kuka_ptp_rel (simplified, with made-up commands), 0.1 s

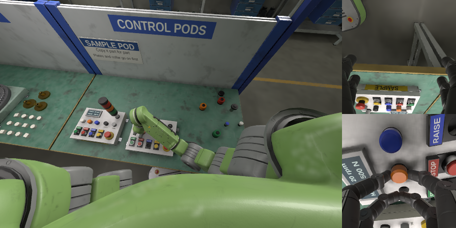R joints -47 0 22 93 139 126 31, 377 140 71, 12 21 -97, -89 46 -1, 19, tips 18 -17 145, 18 18 146, -18 5 141, -18 -5 141. L joints 91 -13 56 70 96 -165 -113, 151 576 124, 31 -9 -95, 28 96 0, 126, tips 18 74 147, 18 -74 147, -18 -74 147, -18 74 147. Torso joints 746. Base. Head -10 62. Camera 95 -8 773, 46 -8 -88, -18 -98 0

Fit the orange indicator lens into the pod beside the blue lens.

R: PTP_REL {A1 0.06, A2 -0.14, A3 -0.67, A4 -0.07, A5 0.84, A6 -1.35, A7 0.71}
R: GRIP(4.1)
L: PTP_REL {A1 -0.07, A2 0.06, A3 -0.05, A4 -0.01, A5 -0.06, A6 0.04, A7 0.03}
